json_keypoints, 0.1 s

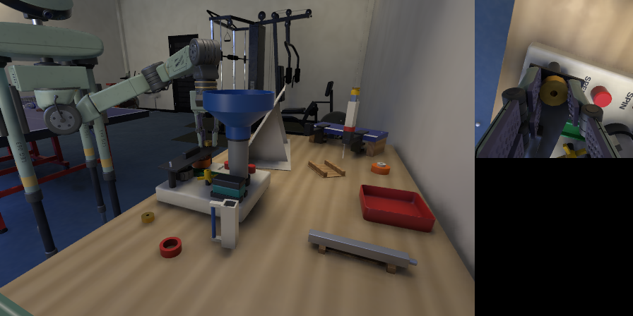R 720 257 122, 0 0 -100, 79 61 0, 25. Base. Camera 1266 -189 313, -65 68 -34, 72 69 0
{"arm": {"points": [719.7, 256.7, 242.2, 702.0, 242.9, 122.2, 737.5, 270.4, 122.2]}, "base": [0.0, 0.0, 0.000]}

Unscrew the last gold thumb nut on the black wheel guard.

{"arm": {"points": [719.5, 256.7, 243.1, 705.1, 245.6, 123.2, 734.0, 267.6, 123.1]}}
